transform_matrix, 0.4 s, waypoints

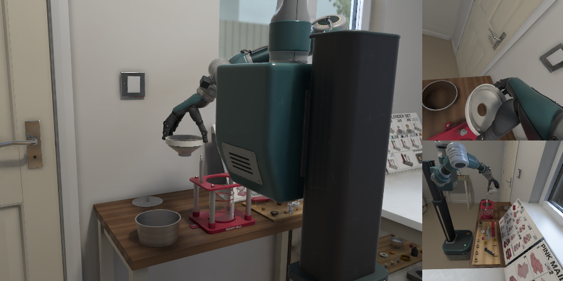R 495 -5 262, 1 1 -100, 72 69 1, 96, tips 15 -16 121, 21 110 122, 4 108 125, -13 103 122, -28 101 104. Base. Camera -461 449 445, 86 -49 -18, -49 -87 2
matrix: -0.695 0.719 0.007 0.495 0.719 0.695 0.011 -0.005 0.003 0.013 -1.000 0.262; gripper: 0.096; thumb: 0.015 -0.016 0.121; index: 0.021 0.110 0.122; middle: 0.004 0.108 0.125; ring: -0.013 0.103 0.122; little: -0.028 0.101 0.104
base: 0.000 0.000 0.000

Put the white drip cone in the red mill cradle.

matrix: -0.546 0.838 0.000 0.449 0.838 0.546 0.003 -0.086 0.002 0.002 -1.000 0.293; gripper: 0.095; thumb: 0.012 -0.004 0.123; index: 0.021 0.096 0.127; middle: 0.004 0.100 0.126; ring: -0.012 0.098 0.122
